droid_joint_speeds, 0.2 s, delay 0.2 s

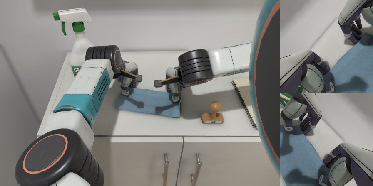R joints 59 63 -72 120 32 -86 93, 494 -296 20, 0 0 -100, 82 -57 0, 25, tips 15 28 122, 21 70 123, 4 66 123, -13 67 119, -28 68 108. L joints 78 -8 -83 45 80 -48 -14, 610 -218 20, 0 0 -100, -44 90 0, 26, tips 15 -27 122, 21 -69 123, 4 -68 123, -13 -68 119, -28 -66 107. Torso joints 355. Camera 161 149 589, 52 -47 -71, -69 -72 -3

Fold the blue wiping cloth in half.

[-0.01, 0.00, 0.00, 0.04, -0.01, -0.03, 0.03, 0.87, -0.001, 0.009, 0.000, 0.000, -0.028, -0.003, 0.000, -0.015, 0.001, 0.000, -0.013, 0.000, 0.000, -0.016, 0.000, -0.01, 0.04, 0.00, 0.05, -0.01, 0.00, 0.02, 0.85, -0.001, -0.011, 0.000, 0.000, 0.008, 0.000, 0.000, 0.013, 0.000, 0.000, 0.012, 0.000, -0.002, 0.013, 0.000, 0.000]
